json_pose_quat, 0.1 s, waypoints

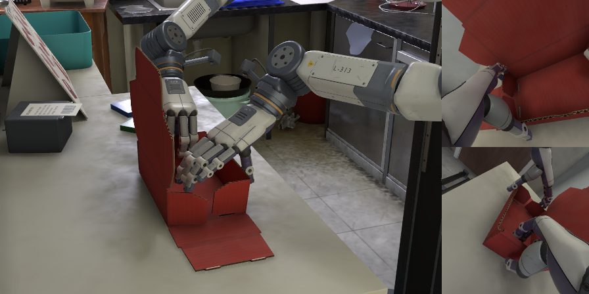R 485 -136 820, 12 12 -99, 15 98 14, 28, tips 15 25 124, 24 68 125, 6 68 124, -10 41 62, -22 40 55. L 492 51 834, 12 -2 -99, -99 -11 -12, 96, tips 13 7 124, 21 -130 107, 2 -124 113, -13 -131 105, -31 -125 83. Base. Camera 941 912 1311, -42 -82 -39, -89 46 0
{"right": {"position": [0.485, -0.136, 0.820], "rotation": [0.057, 0.079, 0.993, 0.064], "gripper": 0.028, "thumb": [0.015, 0.025, 0.124], "index": [0.024, 0.068, 0.125], "middle": [0.006, 0.068, 0.124], "ring": [-0.010, 0.041, 0.062], "little": [-0.022, 0.040, 0.055]}, "left": {"position": [0.492, 0.051, 0.834], "rotation": [0.031, -0.743, 0.666, -0.053], "gripper": 0.096, "thumb": [0.013, 0.007, 0.124], "index": [0.021, -0.130, 0.107], "middle": [0.002, -0.124, 0.113], "ring": [-0.013, -0.131, 0.105], "little": [-0.031, -0.125, 0.083]}, "base": [0.000, 0.000, 0.000]}

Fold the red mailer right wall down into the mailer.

{"right": {"position": [0.484, -0.136, 0.819], "rotation": [0.055, 0.078, 0.993, 0.068], "gripper": 0.029, "thumb": [0.015, 0.024, 0.124], "index": [0.024, 0.070, 0.125], "ring": [-0.010, 0.040, 0.063], "little": [-0.021, 0.040, 0.057]}, "left": {"position": [0.492, 0.051, 0.831], "rotation": [0.027, -0.744, 0.665, -0.050], "middle": [0.003, -0.122, 0.114], "ring": [-0.013, -0.131, 0.104], "little": [-0.030, -0.125, 0.084]}, "base": [0.000, -0.001, 0.000]}
